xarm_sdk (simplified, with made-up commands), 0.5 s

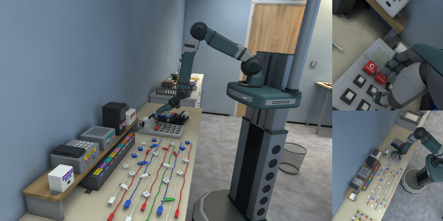R 487 -222 864, 0 0 -100, 87 -49 0, 37, tips 15 21 124, 24 73 125, 6 73 125. Base. Camera 846 963 1373, -29 -90 -32, -96 29 5
arm.set_servo_cartesian([486.5, -222.3, 863.9, 179.9, 0.0, 60.7])
arm.set_gripper_position(325)
arm.move_thumb(15.0, 21.4, 124.3)
arm.move_index(24.0, 73.2, 125.3)
arm.move_middle(6.0, 73.0, 125.4)
base.move(0.0, 0.0, 0.0)

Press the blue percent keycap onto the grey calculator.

arm.set_servo_cartesian([498.1, -230.2, 913.3, 195.0, -0.1, 60.8])
arm.set_gripper_position(322)
arm.move_thumb(14.5, 21.0, 124.3)
arm.move_index(24.0, 73.0, 125.2)
arm.move_middle(6.1, 72.6, 125.2)
base.move(-0.1, 0.0, 0.0)
